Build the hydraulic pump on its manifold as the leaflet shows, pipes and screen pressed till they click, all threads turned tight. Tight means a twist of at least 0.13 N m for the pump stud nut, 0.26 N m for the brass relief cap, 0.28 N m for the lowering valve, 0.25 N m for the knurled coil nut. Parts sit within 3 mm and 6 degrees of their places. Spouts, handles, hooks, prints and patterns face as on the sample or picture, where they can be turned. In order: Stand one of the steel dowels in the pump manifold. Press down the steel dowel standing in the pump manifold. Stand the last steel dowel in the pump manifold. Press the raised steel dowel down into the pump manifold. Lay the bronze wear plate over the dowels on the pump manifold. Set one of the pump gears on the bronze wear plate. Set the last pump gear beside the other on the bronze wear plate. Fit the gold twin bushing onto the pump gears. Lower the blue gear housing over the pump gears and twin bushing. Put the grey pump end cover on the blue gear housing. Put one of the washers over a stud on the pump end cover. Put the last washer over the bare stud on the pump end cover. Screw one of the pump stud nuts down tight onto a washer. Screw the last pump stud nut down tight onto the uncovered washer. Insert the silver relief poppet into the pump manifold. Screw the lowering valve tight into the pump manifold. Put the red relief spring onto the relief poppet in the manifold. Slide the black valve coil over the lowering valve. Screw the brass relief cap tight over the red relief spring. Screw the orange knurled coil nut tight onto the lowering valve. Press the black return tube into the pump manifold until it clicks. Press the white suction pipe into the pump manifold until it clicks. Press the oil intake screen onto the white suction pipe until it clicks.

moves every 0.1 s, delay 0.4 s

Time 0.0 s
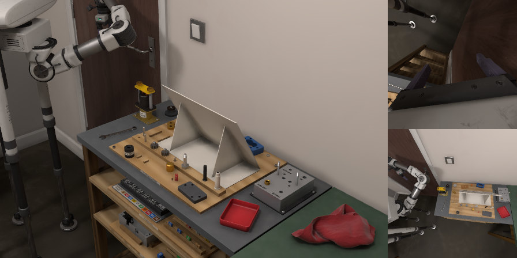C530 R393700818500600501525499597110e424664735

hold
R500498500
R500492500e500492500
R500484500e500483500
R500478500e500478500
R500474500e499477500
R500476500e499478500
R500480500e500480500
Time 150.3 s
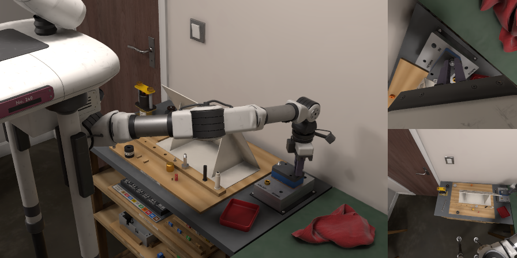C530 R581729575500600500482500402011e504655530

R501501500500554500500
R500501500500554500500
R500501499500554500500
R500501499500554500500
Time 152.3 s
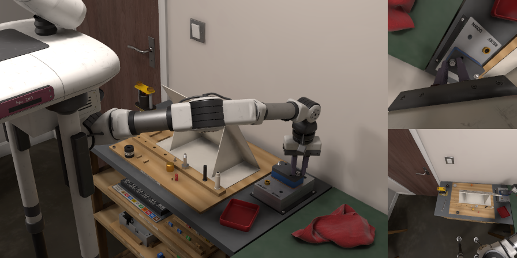C530 R581729576500600500402500482021e504651532

R500500500500445500500e500502499
R500500500500445500500
R500500500500445499500
R500500500500445499500
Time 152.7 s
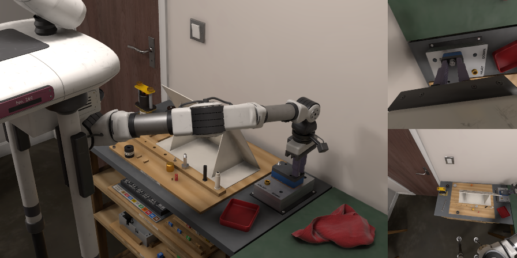C530 R581729576500600500447500415021e504654530

R500500500500445500500
R500500501500444500500
R501500500500444500500
R500500500500445500500
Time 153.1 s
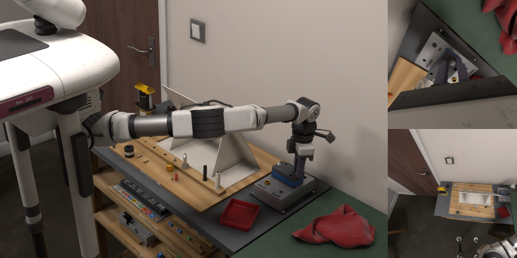C530 R581729575501600500527500404021e504656529

R500500500500445500500
R500500500500445500500
R500500499500445500500
R500500500500445500500
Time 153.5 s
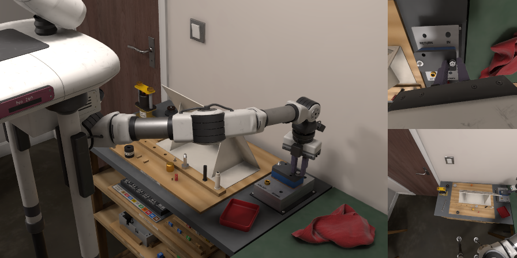C530 R581729576500600500590500456021e505658528

R500500500500445499500
R500500500500445500500
R500500500500446500500
R500500501500450500500
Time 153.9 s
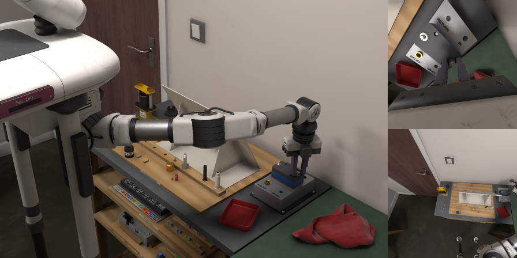C530 R581729575500600500593500537021e505660528

R500500500500458500479
R500500500500475500500
hold
R500500500500499500500
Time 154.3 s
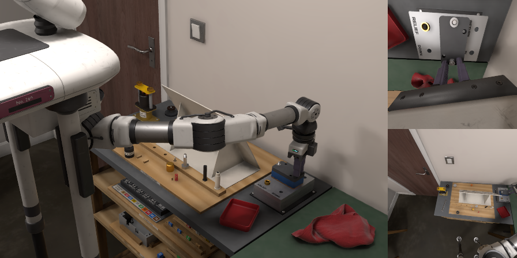C530 R581729575500600500539500592021e505662527

hold
hold
hold
hold
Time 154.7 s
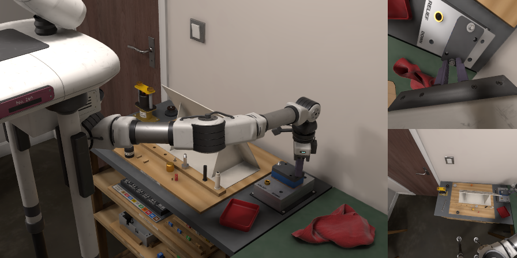C530 R581729575500600500517500599012e505663527

R500500501500509500500
R500500501500520500500
R500500501500535500500
R500500500500547500500
R500500501500553500500
R500500501500554500500
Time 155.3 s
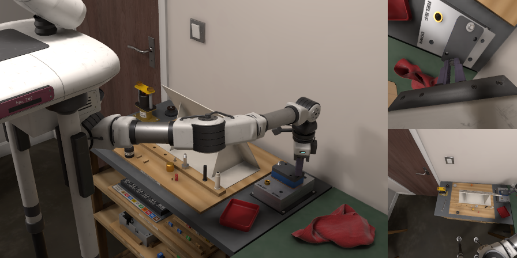C530 R581729575500600500527500596011e505662527

R500500501500554500500
R500500501500554500500e500493503
R500501501500554500500
R500501501501554500500
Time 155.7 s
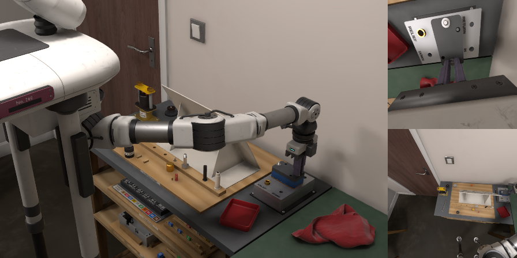C530 R581729575500600500583500556011e505661527

R500501501501554500500
R501501501500554500500
R501501501500554500500
R501501501500554500500
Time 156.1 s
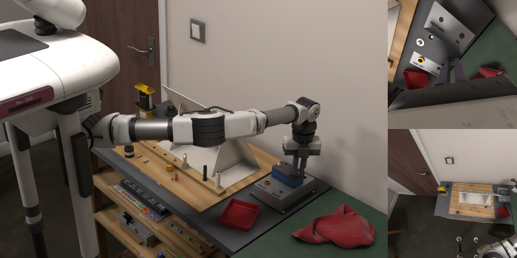C530 R581729575500600500598500478011e504659528

R501501501500554500500
R501501501500554500500
R501501500500554500500
R501501500500554500500
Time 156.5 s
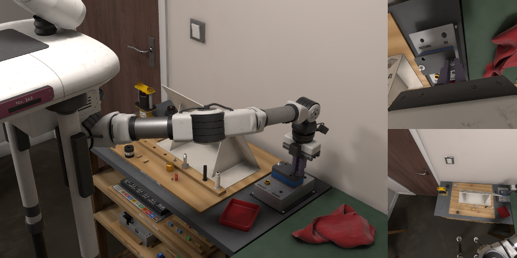C530 R581729575500600500551500414011e504657529

R501501500500554500500
R501501500500554500500
R501501500500554500500
R500501500500555500500
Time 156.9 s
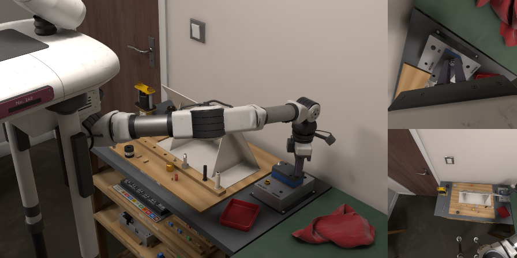C530 R581729575500600500472500404011e504654530

R500501500500555500500
R500501500500554500500
R500501500500554500500
R500501500500552500500
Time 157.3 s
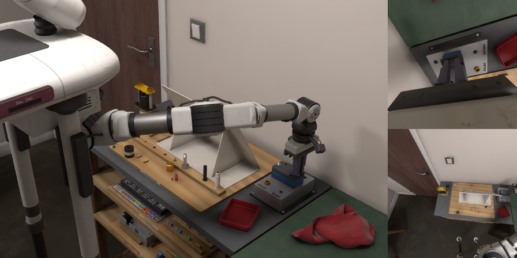C530 R581729576500600500411500455011e504652531

R500501500500540501500
R500501500500526501510
R500501499500513500500
hold
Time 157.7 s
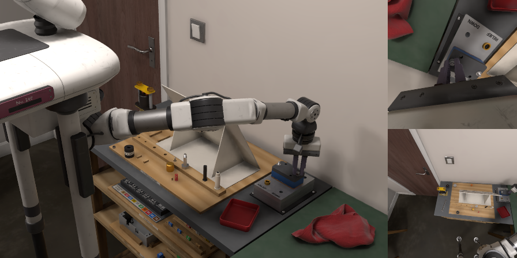C530 R581729576501600500406501534011e504649533

R500501500
R500500501500497500500
R500500500500482500500
R500500500500465500500
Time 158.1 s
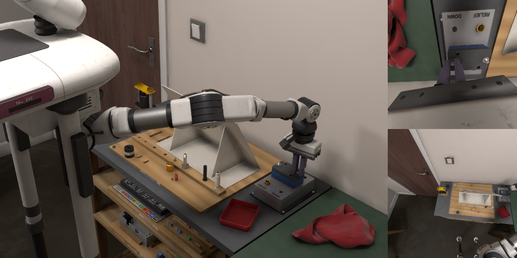C530 R581729575500600500423500564021e503648533

R500500499500454500500
R500499500500448500500
R500500500500445500500
R500500501500445500500
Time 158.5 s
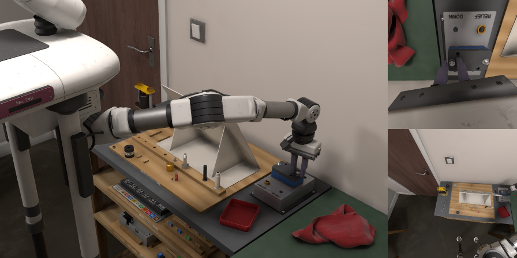C530 R581729576500600500412500548021e504649533

R500500500500445500500
R501500500500445499500
R501500500500445499500
R500500500500445500500
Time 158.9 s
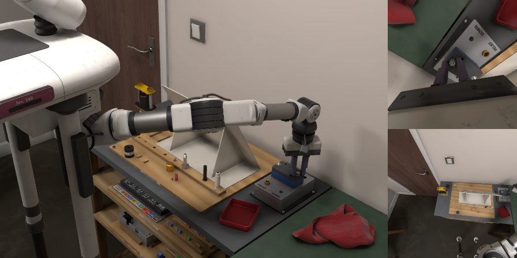C530 R581729576500600500404500472021e504652531

R500500500500445500500
R500500500500445500500
R500500500500444500500
R500500500500444500500e500502499
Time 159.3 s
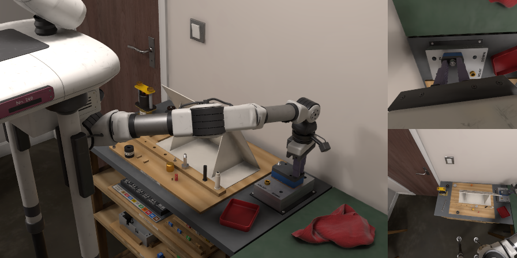C530 R581729575500600500456500410021e504655530

R500500500500445500500
R500500500500445500500
R500500500500445500500
R500500500500445500500
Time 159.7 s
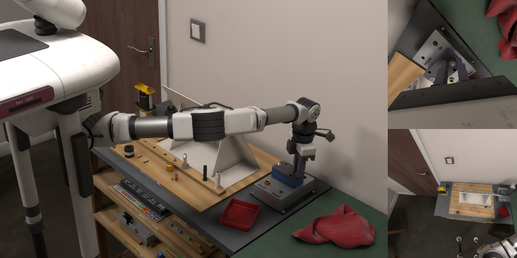C530 R581729575500600500538500407021e504657529

R500500500500445500500
R500500500500445500500
R500500500501445500500
R500500500500445500500
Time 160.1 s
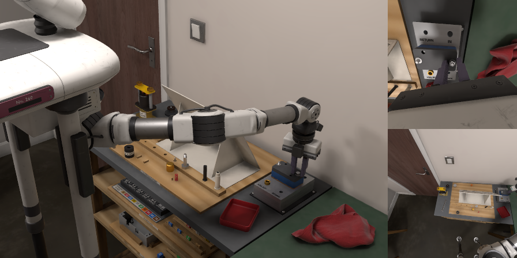C530 R581729576500600500594500465021e505659528

R500500500500445500500
R500500501500446500500
R500500500500450500500
R500500500500458500479
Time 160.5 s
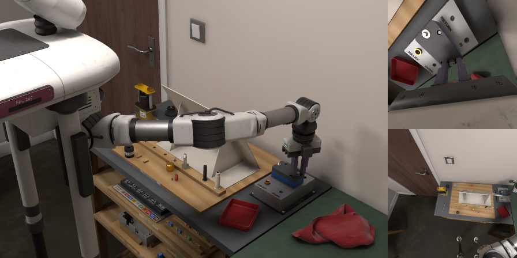C530 R581729575500600500589500546021e505661527

R500500500500475500500
R500500500500491500500
hold
hold
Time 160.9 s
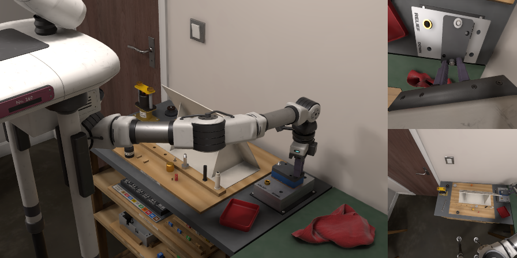C530 R581729576500600500531500595021e505663527

hold
hold
R500500501500509500500
R500500501500521500500
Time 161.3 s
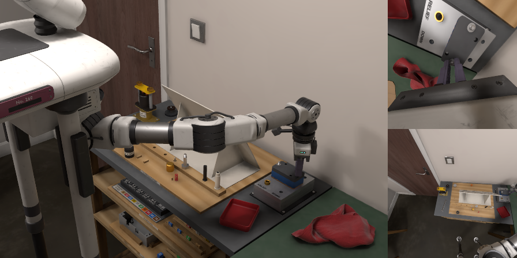C530 R581729575500600500517500599011e505663527

R500500501500535500500
R500500501500547500500
R500500501500553500500
R500500501500554500500
R500500501500554500500
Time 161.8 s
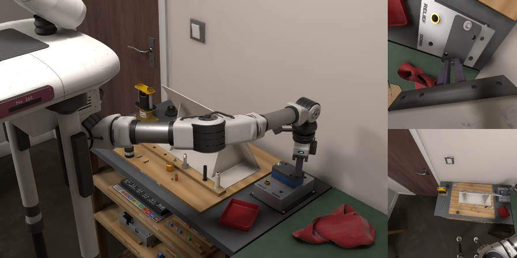C530 R581729575500600500538500593011e505662527

R500500501500554500500
R500500501500554500500e499493502
R500500501500554500500
R500500501500554500500
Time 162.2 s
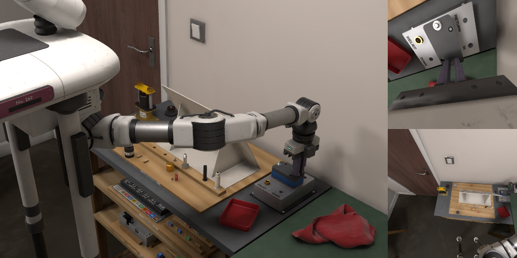C530 R581729575500600500592500538011e505661527

R501500501500554500500
R501500501500554500500
R501501501500554500500
R501501501500554500500
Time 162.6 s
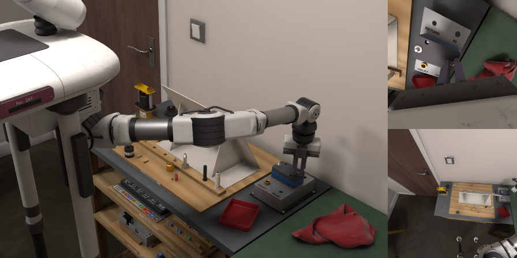C530 R581729575500600500591500459011e504658528

R501501501500554500500
R501501500500554500500
R501501500500555500500
R501501500500555500500
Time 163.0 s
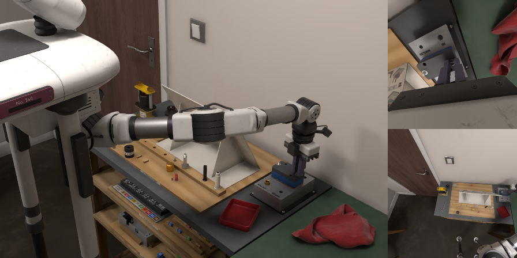C530 R581729575500600500532500405011e504657529

R501501500500554500500
R500501500500554500500
R500501500500554500500
R500501500500554500500
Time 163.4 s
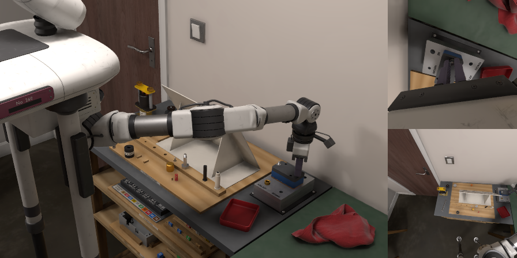C530 R581729575500600500452500412011e504654530

R500501500500554500500
R500501500500554501500
R500501500500552501500
R500501500500540501500
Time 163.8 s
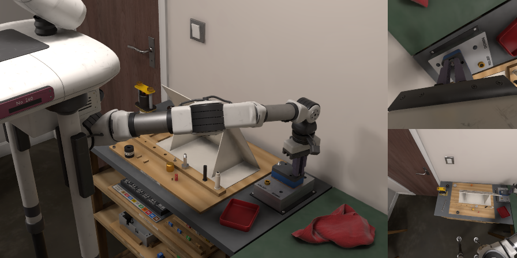C530 R581729576501600500403501474011e504651531

R500501500500527500510
R500501500500513500500
hold
hold
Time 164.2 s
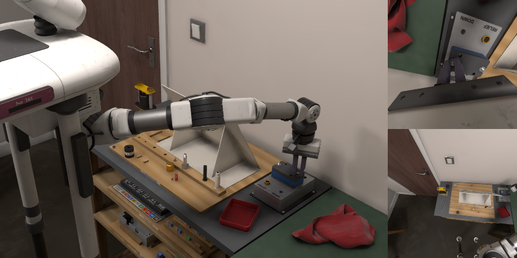C530 R581729576500600500413500550011e504649533

R500501500500497500500
R500500500500482500500
R500499500500465500500
R500500499500454500500
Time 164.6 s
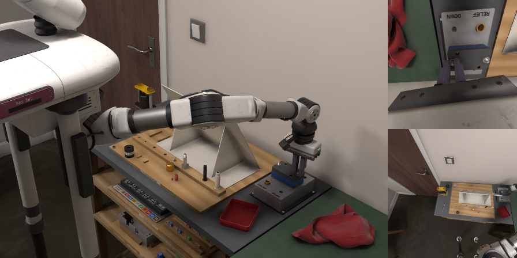C530 R581729576501600500423500564014e504649533

R500500500500448500500
R500500500500445500500
R500500500500445499500
R501500500500445499500
